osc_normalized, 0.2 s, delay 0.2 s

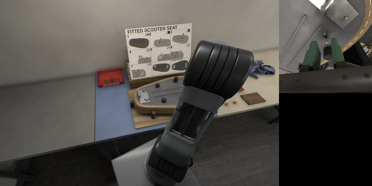R 301 -324 142, 0 1 -100, -81 -58 0, 24. Base. Camera 9 133 647, 58 -28 -77, -43 -90 0

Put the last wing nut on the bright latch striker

[0.000, 0.001, -0.070, 0.000, 0.000, 0.000, 0.99, 0.000, 0.000, 0.000]
